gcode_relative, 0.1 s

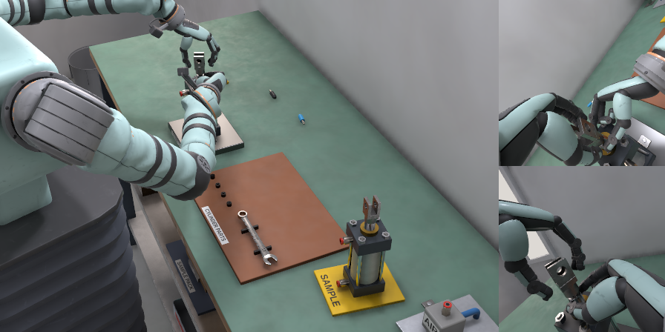R 525 174 184, 8 95 -31, 100 -8 0, 6, tips 14 26 104, 14 53 105, 5 38 53. L 525 175 226, 0 -1 -100, -88 47 0, 41, tips 12 -12 104, 18 -66 105, 3 -66 105. Base. Camera -271 -1055 1066, 47 62 -62, 78 -62 -3

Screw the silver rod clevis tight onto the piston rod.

T1 G91 G1 X0.0 Y0.0 Z0.0 A0.0 B0.0 C0.0 S0.0
T2 G91 G1 X1.4 Y0.2 Z-0.3 A-0.2 B0.1 C11.5 S40.8
